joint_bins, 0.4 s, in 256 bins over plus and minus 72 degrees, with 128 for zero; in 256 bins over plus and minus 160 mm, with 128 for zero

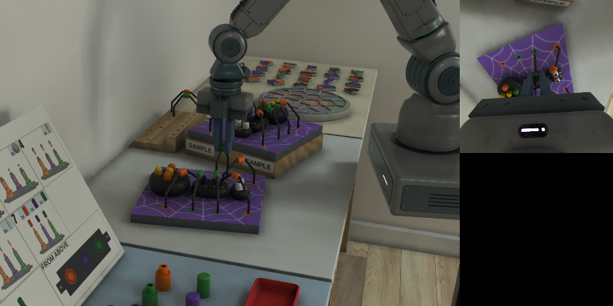R joints -15 30 -2 110 1 40 121, 522 116 912, -1 0 -100, -95 31 0, 12. Torso joints 520. Base. Camera 465 1450 1419, 3 -93 -36, -100 -5 5

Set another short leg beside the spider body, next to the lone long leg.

128 130 128 129 128 126 128 1 128 128 128 128
